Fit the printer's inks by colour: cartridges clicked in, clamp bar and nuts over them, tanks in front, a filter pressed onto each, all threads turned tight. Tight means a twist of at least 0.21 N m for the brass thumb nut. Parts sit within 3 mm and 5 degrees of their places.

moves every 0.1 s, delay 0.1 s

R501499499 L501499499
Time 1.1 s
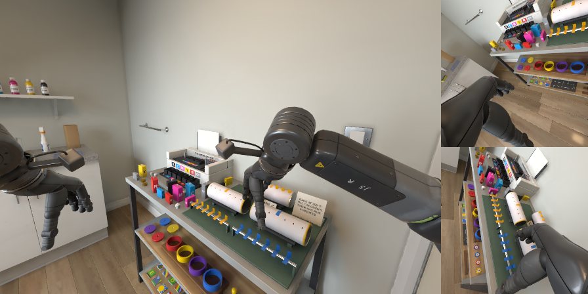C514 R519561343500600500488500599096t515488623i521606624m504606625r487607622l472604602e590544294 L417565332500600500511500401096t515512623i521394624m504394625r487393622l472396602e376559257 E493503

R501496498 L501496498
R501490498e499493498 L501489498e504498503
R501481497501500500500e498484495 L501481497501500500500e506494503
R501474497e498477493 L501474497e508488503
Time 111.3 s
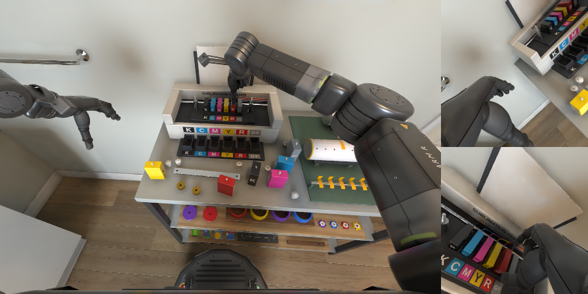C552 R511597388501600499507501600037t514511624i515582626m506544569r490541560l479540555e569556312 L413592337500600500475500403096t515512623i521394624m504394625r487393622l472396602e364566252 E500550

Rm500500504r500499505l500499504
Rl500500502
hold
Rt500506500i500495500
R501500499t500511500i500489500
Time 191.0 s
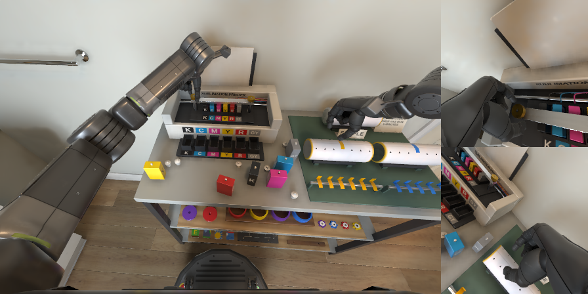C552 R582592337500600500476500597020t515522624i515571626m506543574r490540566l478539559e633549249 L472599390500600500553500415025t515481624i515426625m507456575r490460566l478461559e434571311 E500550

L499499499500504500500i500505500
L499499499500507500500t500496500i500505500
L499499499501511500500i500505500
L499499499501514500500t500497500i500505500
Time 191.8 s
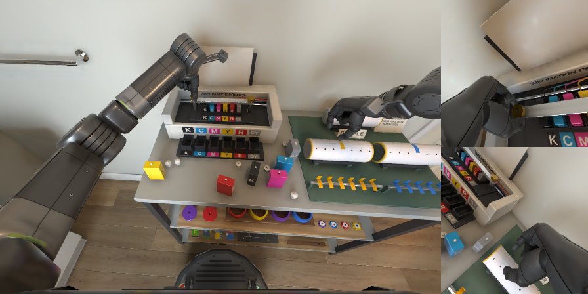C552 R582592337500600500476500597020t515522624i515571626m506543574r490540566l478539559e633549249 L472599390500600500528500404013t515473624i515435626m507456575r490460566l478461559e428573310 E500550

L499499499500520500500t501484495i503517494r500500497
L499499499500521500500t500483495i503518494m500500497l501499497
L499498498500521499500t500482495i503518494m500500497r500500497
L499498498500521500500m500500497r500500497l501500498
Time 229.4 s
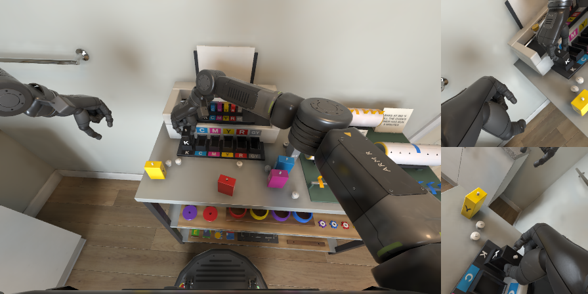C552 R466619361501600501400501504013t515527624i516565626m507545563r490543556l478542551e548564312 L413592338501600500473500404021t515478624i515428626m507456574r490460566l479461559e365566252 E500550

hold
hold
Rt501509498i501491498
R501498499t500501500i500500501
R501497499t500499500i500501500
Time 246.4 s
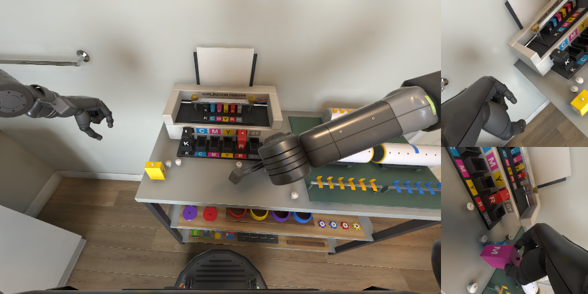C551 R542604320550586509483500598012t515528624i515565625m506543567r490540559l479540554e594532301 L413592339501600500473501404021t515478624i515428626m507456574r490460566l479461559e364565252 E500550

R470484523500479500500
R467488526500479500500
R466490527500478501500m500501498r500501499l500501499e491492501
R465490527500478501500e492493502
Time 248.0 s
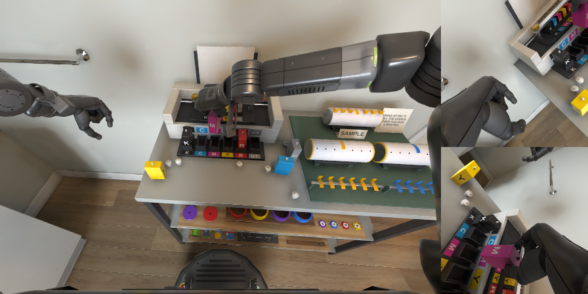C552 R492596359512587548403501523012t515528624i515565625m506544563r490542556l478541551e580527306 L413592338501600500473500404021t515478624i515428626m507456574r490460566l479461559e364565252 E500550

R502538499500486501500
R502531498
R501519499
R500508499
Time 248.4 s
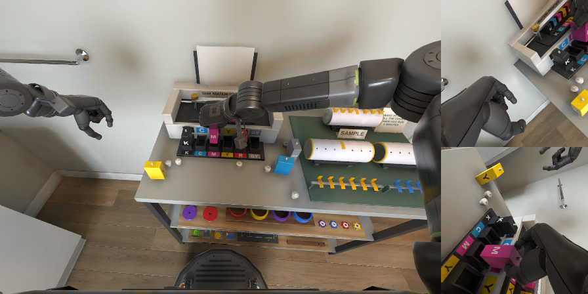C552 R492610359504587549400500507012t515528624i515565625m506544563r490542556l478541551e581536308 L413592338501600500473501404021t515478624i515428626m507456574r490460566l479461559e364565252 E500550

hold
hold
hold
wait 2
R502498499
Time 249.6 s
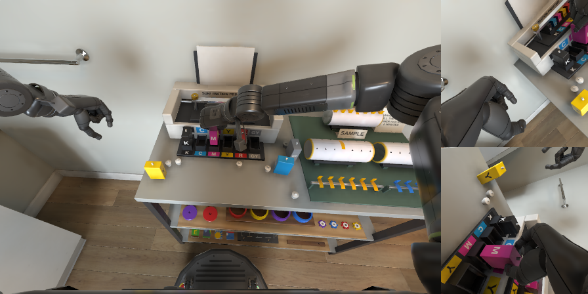C552 R492612359504587550400500507012t515528624i515565625m506544563r490542556l478541551e581538308 L413592338501600500473501404021t515478624i515428626m507456574r490460566l479461559e364565252 E500550

R502518499
R501517499
R501513499
R500506499
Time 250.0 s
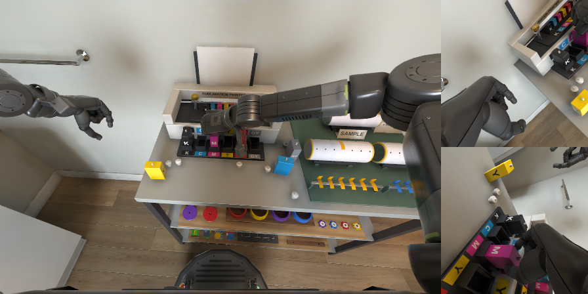C552 R492618359503587550400500506012t515528624i515565625m506544563r490542556l478541551e581542309 L413592338501600500473501404021t515478624i515428626m507456574r490460566l479461559e364565252 E500550

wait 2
Rt501513496i502487496r500501500
R501499499t500505499i500495499
R501498499t500499500i500501500r500499500
R501496499t500499500i500502500r500499500
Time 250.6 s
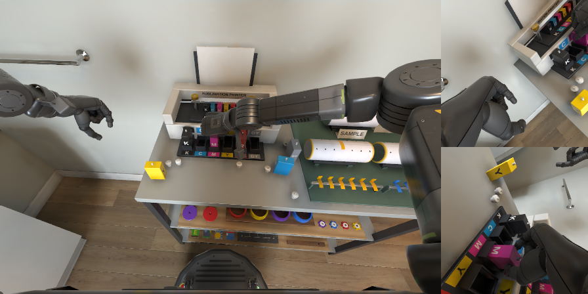C552 R492620359503587550400500506013t515527624i515565625m506544563r490543556l478541551e581544309 L413592338501600500473500404021t515478624i515428626m507456574r490460566l479461559e364565252 E500550

R501490499500502500500t500499500i500502500
R501482499499506501500t500498500i500502500
R502475499497512502500t500495500i500506500m500500502r500500501l500499501
R505473498496516503500t500494500m500499506r500498503l500499504
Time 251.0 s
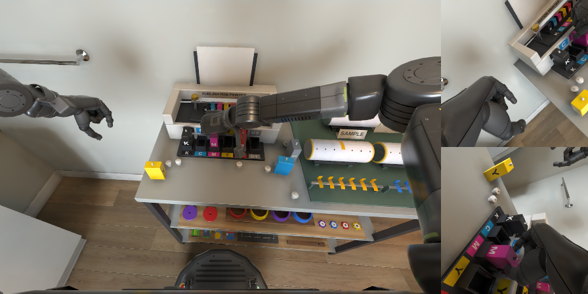C552 R492617359504587549400500509016t515525624i515568626m506544563r490542556l478541551e581543309 L413592338501600500473500404021t515478624i515428626m507456574r490460566l479461559e364565252 E500550

R513479494495519503500t500497500m500498507r500499506l500499503
R521487491495520503500t500499500m500499507l501499506
R527494488494521503500m500500506r500500503e517501493
R530497487494521503500r500500502l501499504e520500491
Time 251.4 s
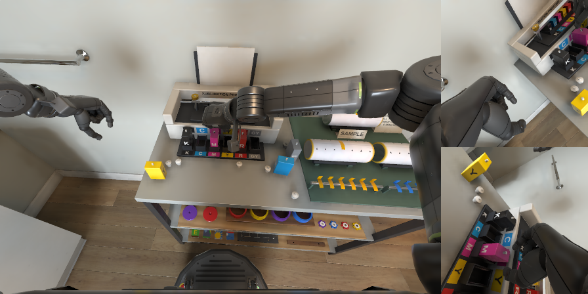C552 R497609357512590542405497532023t515520624i515573626m506543570r490540561l478540555e586542307 L413592338501600500473501404021t515478624i515428626m507456574r490460566l479461559e364565252 E500550

R531499486494520503500r500500502l500500502
R531498487495520503500r500500502
R532501486495520503500r500500502
R532499487495521503500r500500502
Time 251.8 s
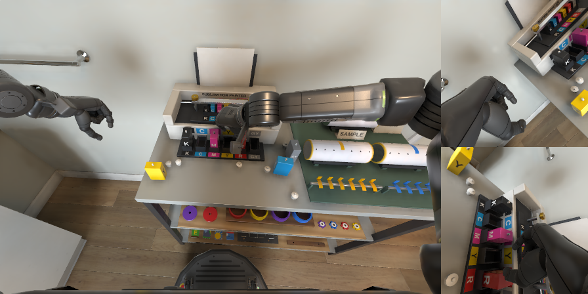C551 R508610352518594530418497557023t515520624i515573626m506543574r490540564l478539559e593543303 L413593339501600500473501404021t515478624i515428626m507456574r490460566l479461559e364565252 E500550

R532499486494521503500
R531499487494520503500e516497489
R530499487496520504500
R528499488497520505500
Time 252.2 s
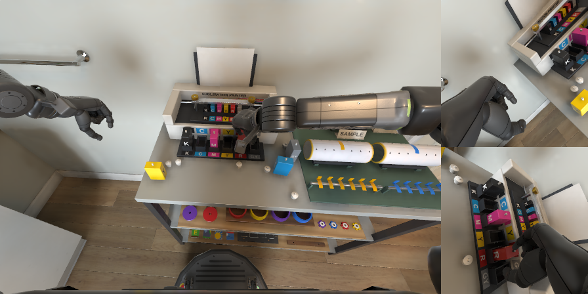C551 R520610346520596518437499578023t515520624i515573626m506543574r490540566l478539559e601544299 L413592339501600500473501404021t515478624i515428626m507456574r490460566l479461559e364565252 E500550

R528499488498520506500
R528499488499520506500
R528499488499520506500
R528499488499520506500
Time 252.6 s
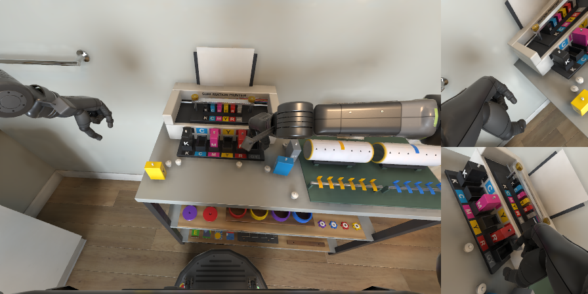C551 R531609341516598510461497592023t515520624i515573626m506543574r490540566l478539559e608545293 L413592339501600500473501404021t515478624i515428626m507456574r490460566l479461559e364565252 E500550

R528499489499520506500
R528500488498520506500
R528500488498521506500e515500484
R528499488498521506500
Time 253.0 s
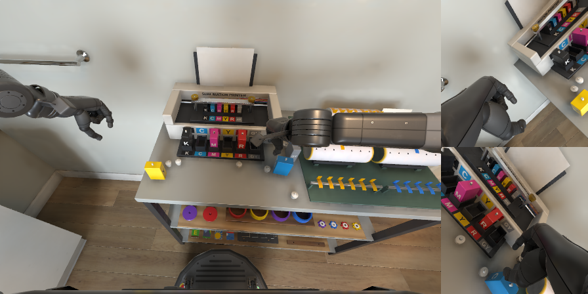C551 R541609337510599505487496599023t515520624i515573626m506543574r490540566l478539559e615548287 L413592339501600500473501404021t515478624i515428626m507456574r490460566l479461559e364565252 E500550

R526500489499520506500
R523500490499518506500
R516505493499514504500
R509507496499510503500
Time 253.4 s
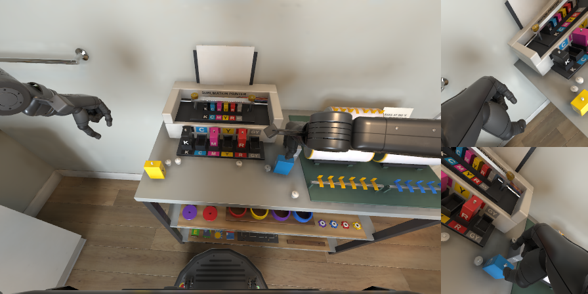C552 R551609332502600502515498599023t515520624i515573626m506543574r490540566l478539559e620547280 L413591338501600500473501404021t515478624i515428626m507456574r490460566l479461559e364565252 E500550

R502506499500506501500
hold
R500500500500500500500
hold
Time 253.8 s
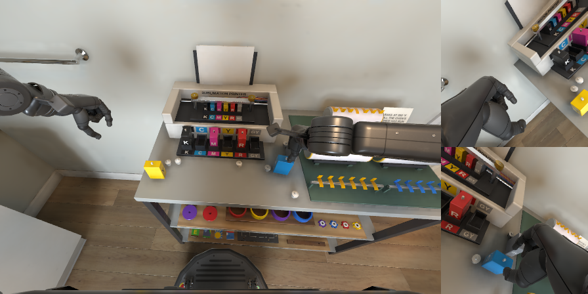C552 R553611331500600501525499597023t515520624i515573626m506543574r490540566l478539559e621549279 L413591338501600500473501404021t515478624i515428626m507456574r490460566l479461559e364565252 E500550

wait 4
R500500500
hold
R500500500
hold
hold
R500507500499500500500
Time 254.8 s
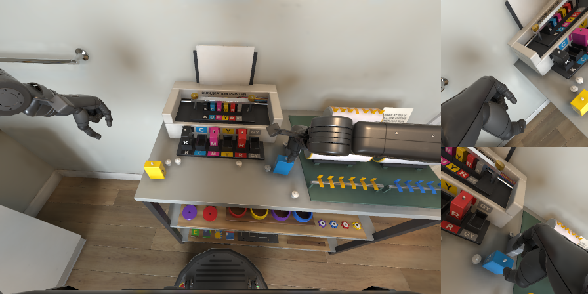C552 R553611331500600501524499597023t515520624i515573626m506543574r490540566l478539559e621549279 L413591338501600500473501404021t515478624i515428626m507456574r490460566l479461559e364565252 E500550

R499515500499500499500
R500521500
R500522500
R501519500e498507502
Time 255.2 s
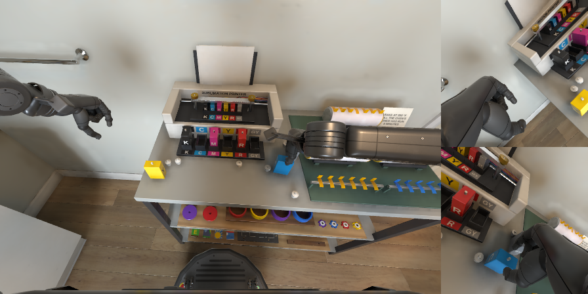C552 R552616331501600500524500597023t515520624i515573626m506543574r490540566l478539559e620551281 L413591338501600500473501404021t515478624i515428626m507456574r490460566l479461559e364565252 E500550

R500514499e499502502
R501507500e499501501
R501503500
hold
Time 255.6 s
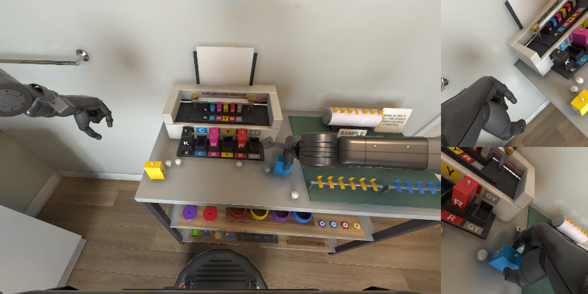C552 R553623332501600500524500597023t515520624i515573626m506543574r490540566l478539559e619554282 L413592338501600500473501404021t515478624i515428626m507456574r490460566l479461559e364565252 E500550

R500499499
hold
Rt500505500i500494500
hold
Ri500494500
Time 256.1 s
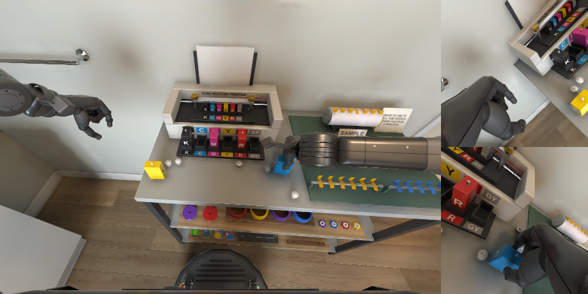C552 R553622332501600500524500597020t515523624i515571626m506543574r490540566l478539559e619554282 L413592338501600500473501404021t515478624i515428626m507456574r490460566l479461559e364565252 E500550

Rt500504500i500494500
Rt500504500i500494500
Rt500504500i500498500
Rt500503499i501494498
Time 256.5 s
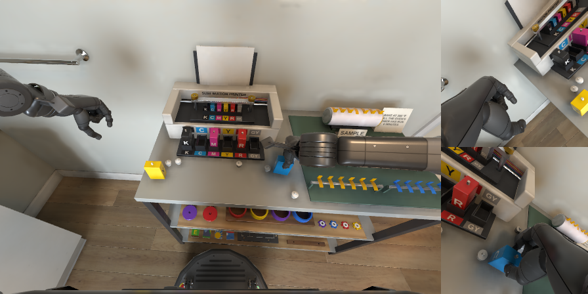C552 R552622332501600500524500597014t515526625i515566626m506543574r490540566l478539559e619554282 L413592338501600500473501404021t515478624i515428626m507456574r490460566l479461559e364565252 E500550

Rt501510497i502488496m500500498r500500498l501500498
Rt502515495i503481494m500500497r500500497
Rt501517495m500500497l501500497
R501494500500498500500t501517495m500500497r500500497
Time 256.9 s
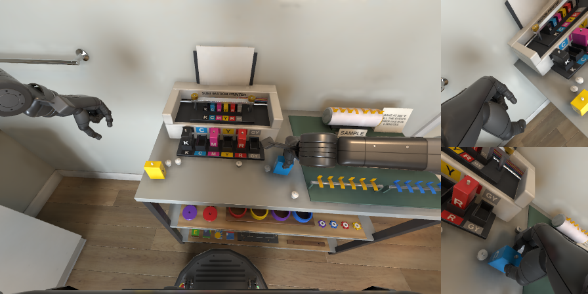C552 R552623331501600500524500597012t515527624i516564625m507543571r490540564l479539558e619554282 L413592338501600500473501404021t515478624i515428626m507456574r490460566l479461559e364565252 E500550

R501483500500496500500i502484495m500500497r500500497l501500498
R500471501500491500500m500500497l500500498
R498463501500486500500m500500497r500500497l500500498
R492463503500481500500
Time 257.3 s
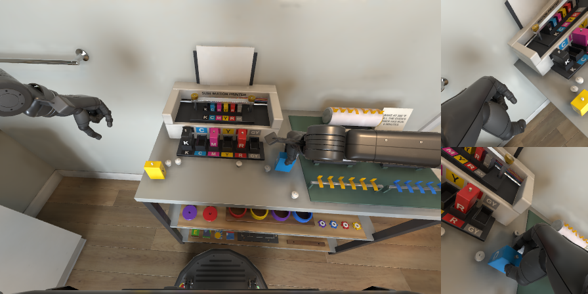C552 R552616332501600500516500599012t515527624i515564625m507543568r490540561l479540555e620551280 L413592338501600500473501404021t515478624i515428626m507456574r490460566l479461559e364565252 E500550

R483468506500479501500m500500497r500501497l500501498
R473476510500479501500e492485510
R464483514500479500500
R459488516500479500500t502517496m500501498r500501498l500501498
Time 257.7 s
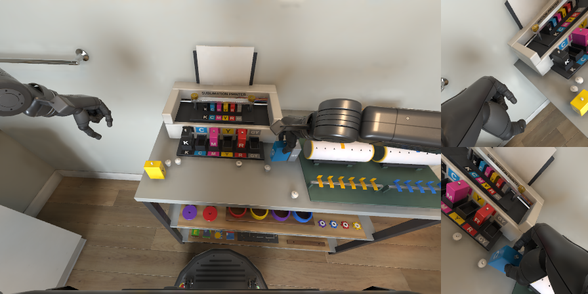C552 R545604335500600500489500599012t515527624i515564625m507543565r490541558l478541553e621545278 L413591338501600500473501404021t515478624i515428626m507456574r490460566l479461559e364564252 E500550

R458489516500479500500
R459489515500479501500
R459489515500479501500t502517495m500501499r499501499
R460488516500479501500e474492523
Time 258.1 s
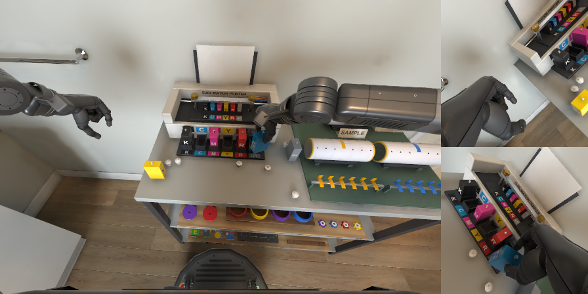C552 R528600341500600500461501592013t515527624i515564625m507544563r490541556l478541551e613542288 L413591338501600500473501404021t515478624i515428626m507456574r490460566l479461559e364565252 E500550

R459489516500479500500e473491523
R458488516501478500500
R457489515500479500500
R456487516501479501500
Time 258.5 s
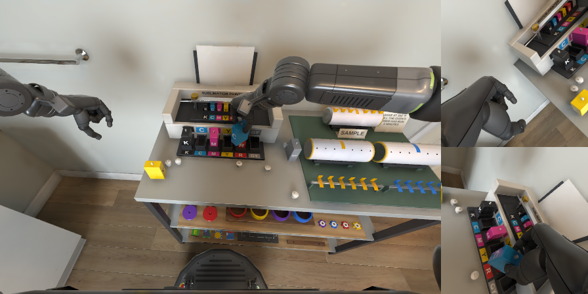C552 R512596347501600499436501577013t515527624i515565625m507545563r490542556l478541551e602540298 L413592338501600500473500404021t515478624i515428626m507456574r490460566l479461559e364565252 E500550

R457488516500479501500
R457488516500479501500
R457487517501479501500
R460491515501479501500e458507516
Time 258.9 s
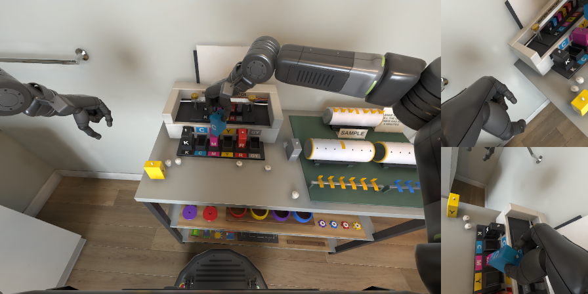C552 R494592354500600499417501556013t515527624i515565625m507545563r489542556l478541551e587541306 L413591338501600500473500404021t515478624i515428626m507456574r490460566l479461559e364565252 E500550

R463496514501478500500e456510514
R471507510501478500500e461517511
R481521506501479500500e469524508
R492533503500480501500e479528504
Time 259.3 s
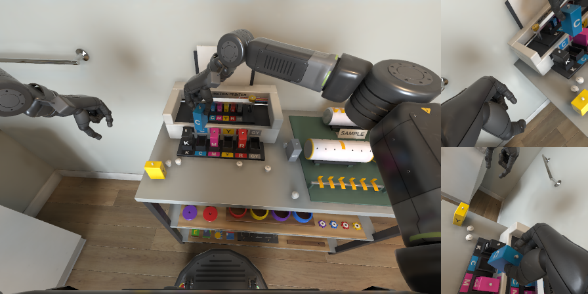C552 R481593360500600499404501529013t515527624i515565625m507545563r489542556l478541551e571545312 L413592338501600500473500404021t515478624i515428626m507456574r490460566l479461559e364565252 E500550

R498540501500481501500
R501538499501486501500
R501531498501493500500
R501519499
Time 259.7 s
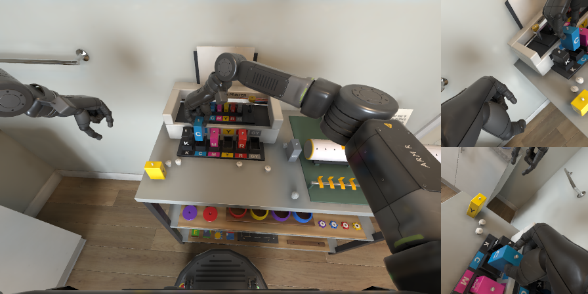C552 R479608360500600500400500508013t515527624i515565625m507545563r489542556l478541551e564557313 L413592338501600500473500404021t515478624i515428626m507456574r490460566l479461559e364565252 E500550

hold
hold
R501498499
hold
hold
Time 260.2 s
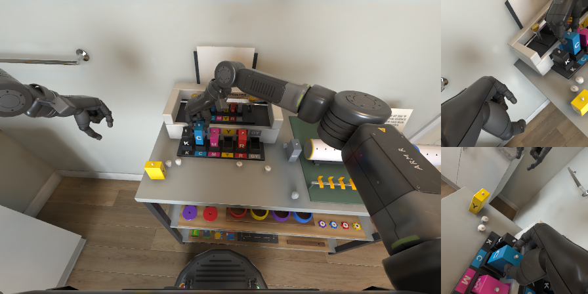C552 R479612360500600500400500507013t515527624i515565625m507545563r489542556l478541551e563560313 L413592338501600500473501404021t515478624i515428626m507456574r490460566l479461559e364565252 E500550

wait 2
R502498498
hold
Rt500517495r500501500
hold
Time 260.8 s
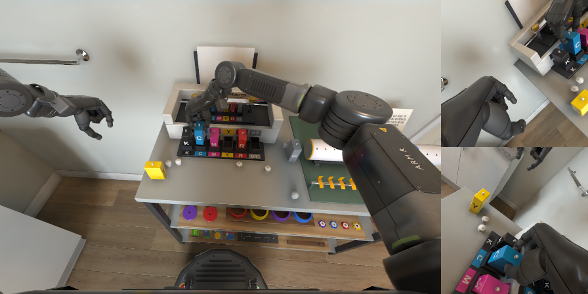C552 R479611360500600500400500507013t515527624i515565625m507545563r489542556l478541551e564560313 L413592338501600500473500404021t515478624i515428626m507456574r490460566l479461559e364565252 E500550

hold
R501502499500499499500
R501507499501498499500
R501514499
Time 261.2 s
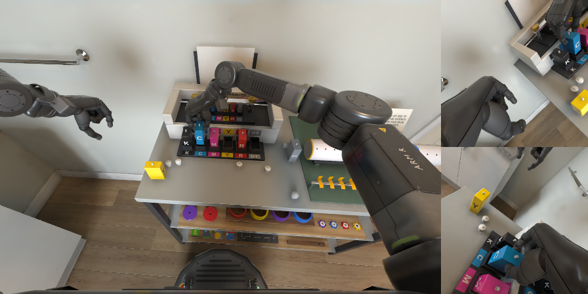C552 R479612360501600500400501507013t514527624i515565625m507545563r490543556l478541551e563560313 L413592338501600500473501404021t515478624i515428626m507456574r490460566l479461559e364565252 E500550

R501517499
R501516499
R501512499
hold
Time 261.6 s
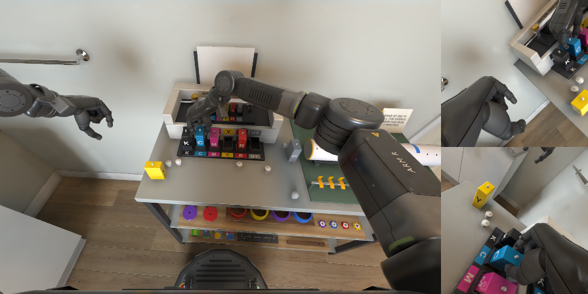C552 R479619360501600501400501506013t514527624i515565625m507545563r490543556l478541551e563564312 L413592338501600500473500404021t515478624i515428626m507456574r490460566l479461559e364565252 E500550

R501501499
hold
hold
Rt501508498i501491498
R501498499t499500500i500499500
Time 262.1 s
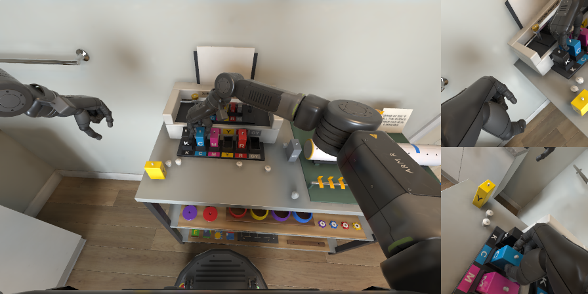C552 R479620360501600501400501506013t515527624i515565625m507545563r490543556l478541551e562565312 L413592338501600500473501404021t515478624i515428626m507456574r490460566l479461559e364565252 E500550

Rt500499500i500501500
R501496499t500499500i500502500
R501490499500503500500t500498500i500502500e501490502
R500484498500506500500t500498500i500502500
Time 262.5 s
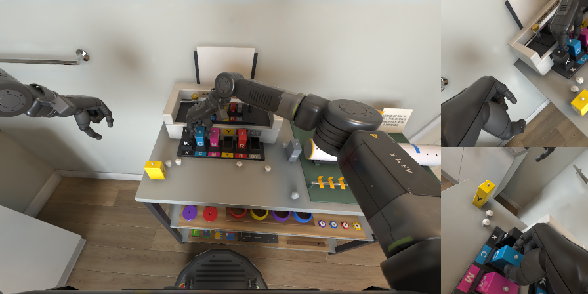C552 R479619360501600501400501506016t515525624i515567626m507545563r490543556l478541551e562564312 L413592338501600500473500404021t515478624i515428626m507456574r490460566l479461559e364565252 E500550

R496483495500512500500t500494500i500506500m500499504r500499502l500500502
R492486490500517500500t500496500m500498507r500498506l500499503
R486489486500520500500m500499508r500499505l501498506
R483493482500521501500m499499507r500499503
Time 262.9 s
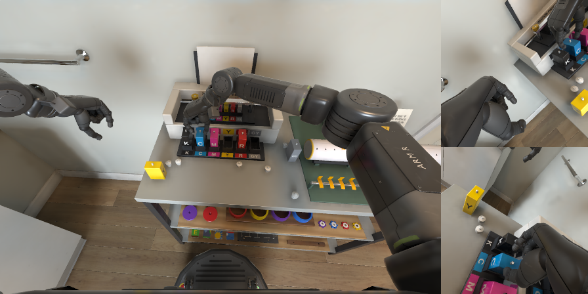C552 R477614358501600500403501523023t514520624i515572626m507544568r490541560l478541553e565559313 L413592338501600500473501404021t515478624i515428626m507456574r490460566l479461559e364565252 E500550

R481495480500522501500r500500502l500500503
R481495480500522501500m500500502r500500502l500500502e490478502
R480495480500522501500m500501502r500500503
R480496481500522500500
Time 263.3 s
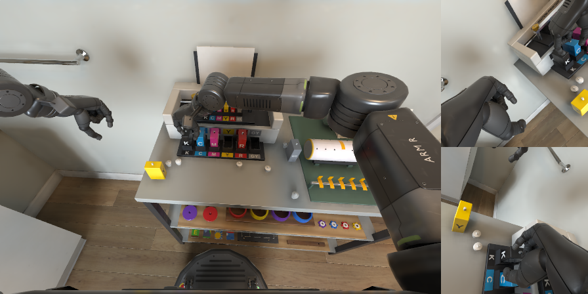C552 R469612351501600500413500550024t514520624i515574626m506543573r490541563l478540558e564551313 L413592338501600500473500404021t515478624i515428626m507456574r490460566l479461559e364565252 E500550

R481496481500522500500r500500502l501500501
R480495480500522501500
R481495480500522501500r500499501
R482495481500522500500r500499501l500499501
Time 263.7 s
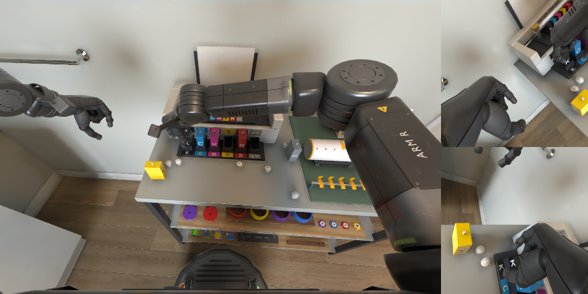C552 R461611344500600500432500573024t514520624i515574626m506544574r490541565l479540559e556546314 L413592338501600500473500404021t515478624i515428626m507456574r490460566l479461559e364565252 E500550

R482496482500522500500e470506499
R482496482500522501500e470517498
R482496481500522501500e470525497
R482495481500521500500e466525494
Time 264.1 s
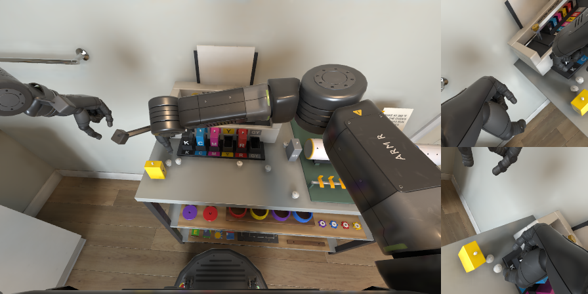C552 R454609337500600500456500590024t514520624i515574626m506544574r490540566l478539560e546548313 L413592338501600500473501404021t515478624i515428626m507456574r490460566l479461559e365565252 E500550

R482497481500521500500e463518492
R482496481500521500500
R483497482500521500500
R485498484500520500500
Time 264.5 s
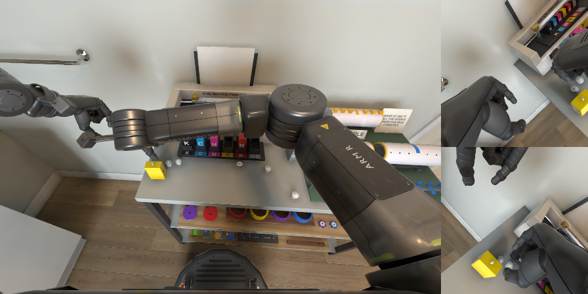C552 R447608330500600500483500599024t514520624i515574626m506544574r490540566l478539560e533555311 L413592338501600500473500404021t515478624i515428626m507456574r490460566l479461559e365565252 E500550

R491502490501516500500
R496506495501511500500
hold
R501502499500502500500
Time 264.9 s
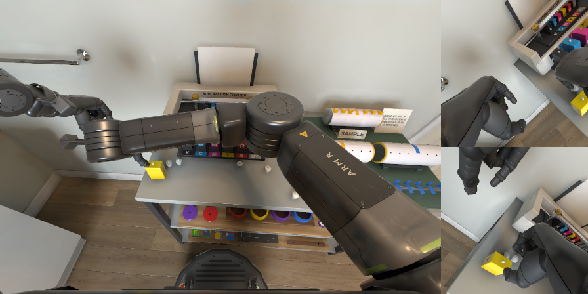C551 R443610327500600501503499600024t514520624i515574626m506544574r490540566l478539560e523557307 L413592338501600500473501404021t515478624i515428626m507456574r490460566l479461559e365565253 E500550

hold
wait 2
R502507500499499500500
R502515500499498500500e500513499
R502521500e500523497
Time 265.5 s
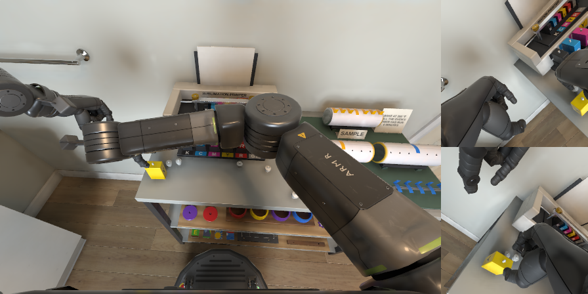C551 R443611327500600500504500600024t514520624i515574626m506544574r490540566l478539560e522558307 L413592338501600500473501404021t515478624i515428626m507456574r490460566l479461559e365565253 E500550

R501521499500499500500e499527495
R501518499e499524495
R501514499e498519495
R501507499
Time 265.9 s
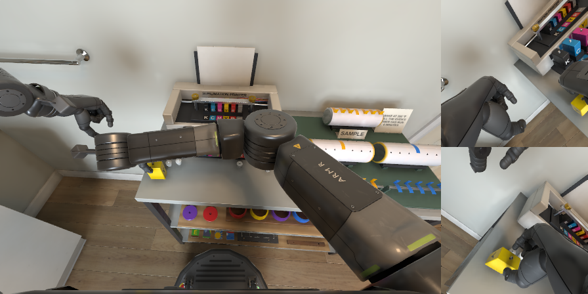C552 R443619327501600500502500600024t514520624i515574626m506544574r490540566l478539560e523567306 L413592338501600500473501404021t515478624i515428626m507456574r490460566l479461559e365565252 E500550

hold
hold
hold
Rt501503500i500496500
Rt501505500i500493500
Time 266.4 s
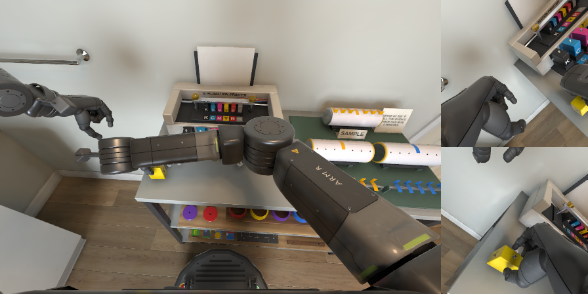C552 R443621327500600500502500600024t514520624i515574626m506544574r490540566l478539560e523569305 L413592338501600500473501404021t515478624i515428626m507456574r490460566l479461559e365565252 E500550

hold
Rt500504500i500493500
Rt500504500i500493500
Rt500504500i501493500
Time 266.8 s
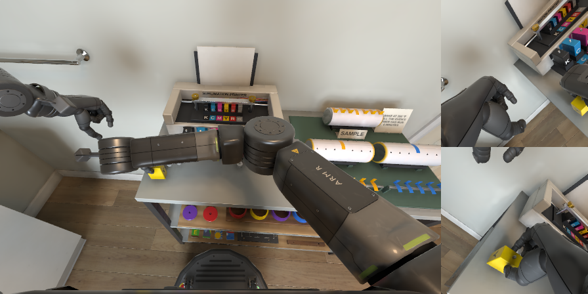C552 R443621327500600500502500600016t515525624i515566626m506544574r490540566l478539560e523569305 L413592338501600500473501404021t515478624i515428626m507456574r490460566l479461559e365565252 E500550

Rt500502499i501495498
Rt501509497i502489496m500500498r500501498l501501498
Rt501516495i502484494m500500497r500500497
Rt501519495i502484495l501501497
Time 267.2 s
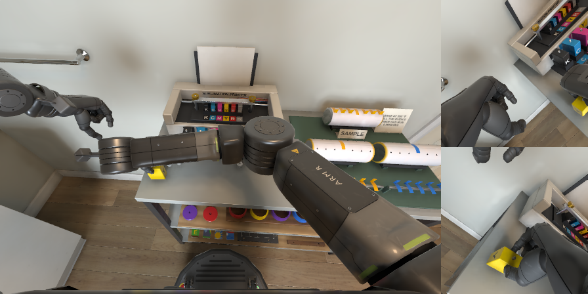C552 R443621327500600500502500600014t515525624i516563625m506544573r490540565l479539559e523569305 L413592338501600500473501404021t515478624i515428626m507456574r490460566l479461559e365565252 E500550

R501497499m500500497r500500497l501500497
R501489499500498500500m500500497r500500497
R502479500500494500500t502517496i503483495m500500497l500500498
R505471502500489500500m500500497r500500497l500500498
